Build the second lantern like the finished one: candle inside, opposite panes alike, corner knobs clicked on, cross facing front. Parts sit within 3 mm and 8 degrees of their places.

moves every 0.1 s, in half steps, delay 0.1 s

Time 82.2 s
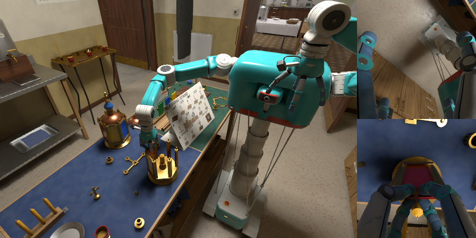C538 R466669413501600500594499533014t500486623i514500623m500513623r487500623e486603482 L590572372499600500414500550126t500573623i573500623m500427623r427500623e654553365

R500446506t500495500i506500500m500505500
R498438518i502500500r498500500
R492452550500502500500
R482474588500504500500
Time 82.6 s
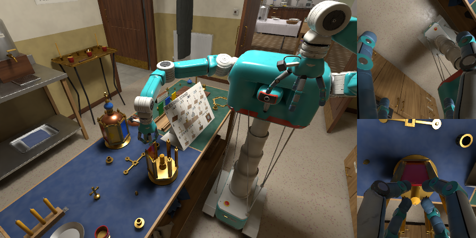C538 R465658418500600500594500533024t500481623i519500623m500518623r481500623e485597488 L591572372499600500414499550126t500573623i573500623m500427623r427500623e654552365

R479492607500504500500
R480498609500504500500
R480500604500504500500
R478502605500506500500
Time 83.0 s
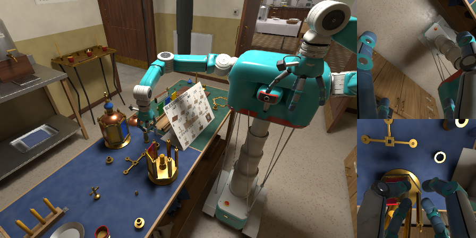C538 R460658441500600500595500530024t500481623i519500623m500518623r481500623e485591508 L591572372499600500414500550126t500573623i573500623m500427623r427500623e654552365

R481504602
R483504594500504500500
R487502572
R491500549500502500500
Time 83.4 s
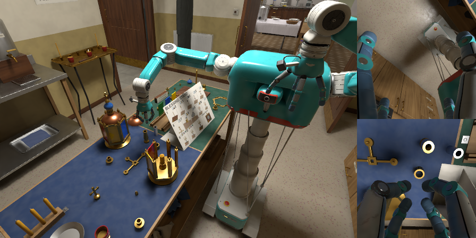C538 R456659460500600500596500527024t500481623i519500623m500518623r481500623e489584521 L591572373499600500414500550126t500573623i573500623m500427623r427500623e654552365

R497500525
hold
R501498502
hold
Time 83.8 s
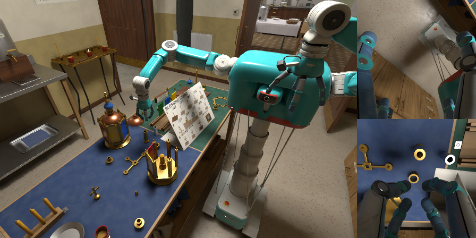C538 R455659463500600500596500526024t500481623i519500623m500518623r481500623e490583523 L590572372499600500414500550126t500573623i573500623m500427623r427500623e654552365

hold
hold
R500498500
R501498497
hold
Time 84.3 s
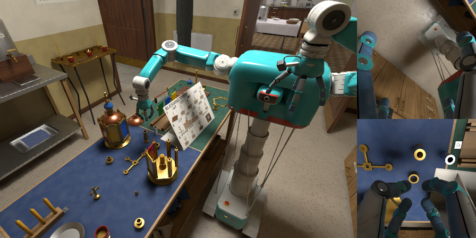C538 R455659463500600500596500526024t500481623i519500623m500518623r481500623e490583523 L591572372499600500414500550126t500573623i573500623m500427623r427500623e654552365

hold
hold
B497500499
B488500499
L504496505 B475500498
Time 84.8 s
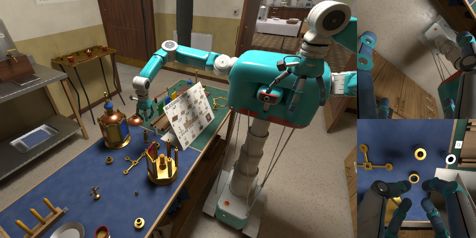C538 R455660463500600500596500526024t500481623i519500623m500518623r481500623e490583524 L591573373499600500413500550126t500573623i573500623m500427623r427500623e656552367

R505494507 B462501493
B452502489
B444502490
B439502491
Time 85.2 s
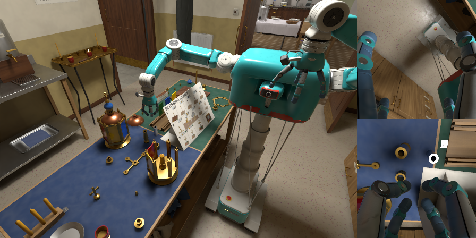C538 R464659479500600500596500527024t500481623i519500623m500518623r481500623e501583542 L600572389499600500413500550126t500573623i573500623m500427623r427500623e666552384

B438502491
B442502492
B447502493
B455502494
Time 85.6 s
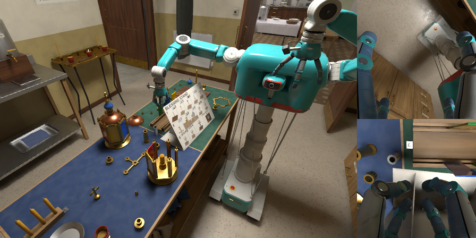C538 R476659500500600500597500525024t500481623i519500623m500518623r481500623e511583560 L611572409499600499414500551126t500573623i573500623m500427623r427500623e675552400

B466502495
B479501497
hold
hold
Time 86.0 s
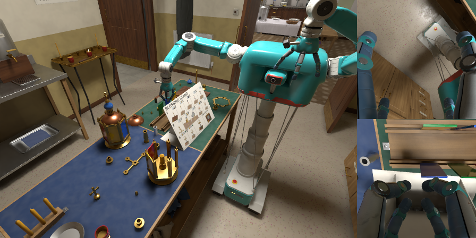C538 R484659515500600500597500524024t500481623i519500623m500518623r481500623e519583574 L618572423499600499414500552126t500573623i573500623m500427623r427500623e681552413

hold
hold
hold
hold
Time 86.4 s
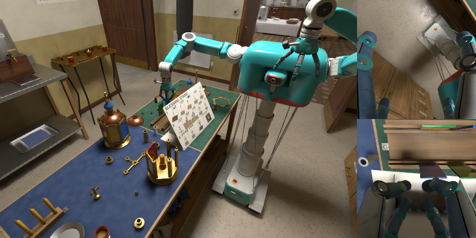C538 R484659516500600500597500524024t500481623i519500623m500518623r481500623e520583575 L618572423499600500415500552126t500573623i573500623m500427623r427500623e681552413

hold
hold
hold
hold
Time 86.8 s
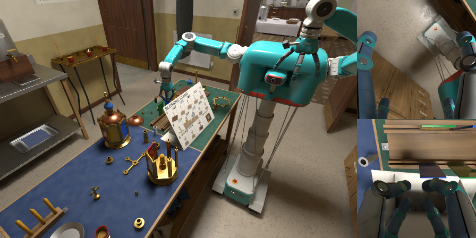C538 R484659515500600500597500524024t500481623i519500623m500518623r481500623e520583575 L617572422499600500415500552126t500573623i573500623m500427623r427500623e681552413

R512510510 B500500500
R522524517
R529540525500502500500
R533550530
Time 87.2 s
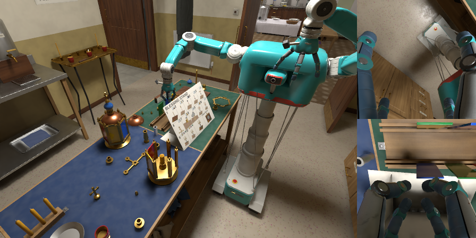C538 R486662517500600500597500524024t500481623i519500623m500518623r481500623e520583576 L617572422499600500415500552126t500573623i573500623m500427623r427500623e681552413

R526548522
R512538510
R503520503
hold
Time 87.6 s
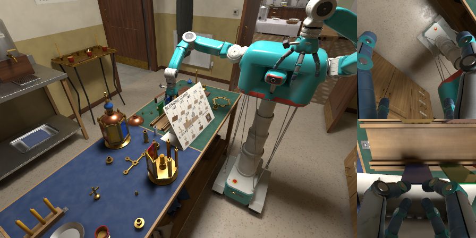C538 R491672522500600500597500523024t500481623i519500623m500518623r481500623e521584578 L618572422499600500415500552126t500573623i573500623m500427623r427500623e681552413

hold
hold
hold
R503514501498500501500
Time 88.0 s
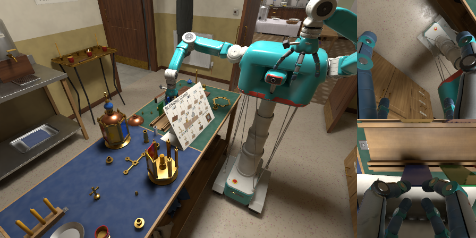C538 R491673522500600500597500523024t500481623i519500623m500518623r481500623e521584578 L617572422499600500415500552126t500573623i573500623m500427623r427500623e681552413

R503528501
R501532502
R501528502
R501522502
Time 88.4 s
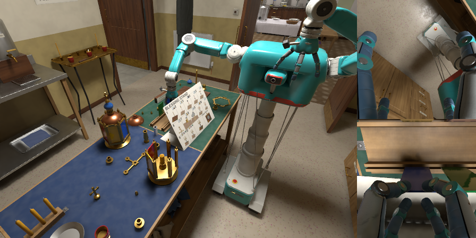C538 R491679522500600499597500523024t500481623i519500623m500518623r481500623e520588577 L617572422499600500415500552126t500573623i573500623m500427623r427500623e681552413

R500516500
R500508500
hold
hold
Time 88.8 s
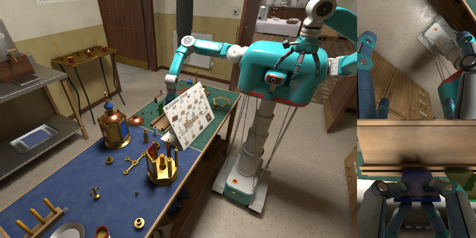C538 R491683522500600499597500523024t500481623i519500623m500518623r481500623e520589576 L617572422499600500415500552126t500573623i573500623m500427623r427500623e681552413

hold
Rt500505500i495500500m500495500r505500500
R501496502
Rt500505500i495500500m500495500
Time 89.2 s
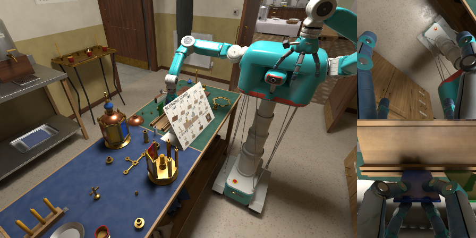C538 R491683522500600499597500523020t500483623i517500623m500517623r483500623e520589576 L617572422499600500415500552126t500573623i573500623m500427623r427500623e681552413

R501496502t500505500i495500500m500495500r505500500
Rt500505500i495500500m500495500r505500500
Rt500505500i495500500m500495500r505500500
Rt500506500i495500500m500494500r505500500
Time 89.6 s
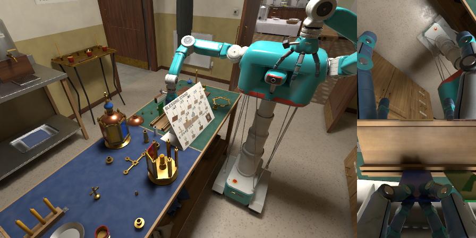C538 R491682522500600499597500523009t500489624i512500623m500511624r488500623e520589576 L617572422499600500415500552126t500573623i573500623m500427623r427500623e681552413

Rt500500499i494500500m500499500r501500500
Rt500505497i493500496m500492496r508500496
Rt500510493i486500491m500484490r515500491
Rt500515491i481500486m500479485r521500486
